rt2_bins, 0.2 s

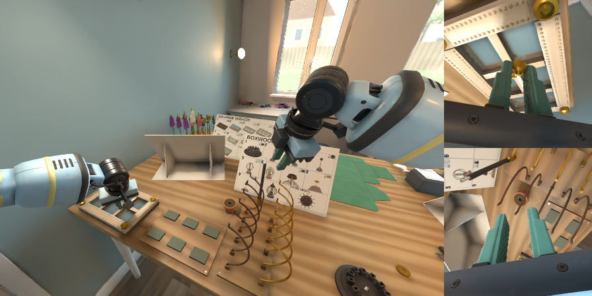R 583 -95 337, 37 12 -92, -88 -26 -39, 24. L 584 460 82, 20 29 -94, -67 74 8, 15. Base. Head 8 28. Camera 206 13 567, 88 12 -47, 14 -99 0

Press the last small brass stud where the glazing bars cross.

0 128 128 128 128 128 128 200 145 162 128 130 121 148 255 128 128 128 128 128
